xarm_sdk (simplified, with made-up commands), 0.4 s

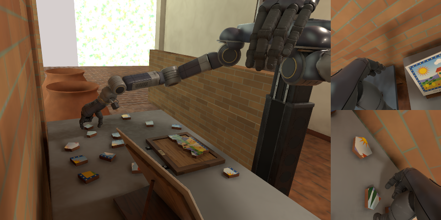R 717 -287 48, 4 -31 -95, 99 13 0, 38, tips 15 10 124, 15 83 125, 7 44 74, -10 40 66, -22 39 60. L 402 411 443, 0 0 -100, -87 -50 0, 96, tips 15 12 123, 21 -106 124, 4 -106 125, -13 -107 122, -28 -104 102. Base. Camera 696 745 475, -30 -90 -32, -95 30 6
right.set_servo_cartesian([716.6, -286.6, 47.7, -179.9, 17.9, 97.4])
right.set_gripper_position(336)
right.move_thumb(15.1, 10.1, 124.4)
right.move_index(14.8, 82.7, 125.5)
right.move_middle(6.6, 43.5, 73.7)
right.move_ring(-9.7, 40.0, 66.3)
right.move_little(-21.6, 39.0, 59.6)
left.set_servo_cartesian([401.8, 410.6, 442.9, -179.9, -0.2, -60.0])
left.set_gripper_position(850)
left.move_thumb(15.0, 12.0, 123.1)
left.move_index(21.1, -105.7, 124.2)
left.move_middle(4.0, -106.2, 125.3)
left.move_ring(-12.5, -106.9, 121.6)
left.move_little(-28.1, -104.4, 102.2)
base.move(0.0, 0.0, 0.0)

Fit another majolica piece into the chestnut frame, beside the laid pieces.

right.set_servo_cartesian([715.7, -285.4, 46.9, -180.0, 18.1, 97.4])
right.set_gripper_position(334)
right.move_thumb(15.1, 9.9, 124.4)
right.move_index(14.8, 82.9, 125.5)
right.move_middle(6.6, 43.3, 73.3)
right.move_ring(-9.7, 40.7, 65.5)
right.move_little(-21.5, 39.2, 59.9)
left.set_servo_cartesian([402.0, 410.5, 442.9, -179.9, -0.2, -60.0])
base.move(-0.1, -0.2, 0.0)
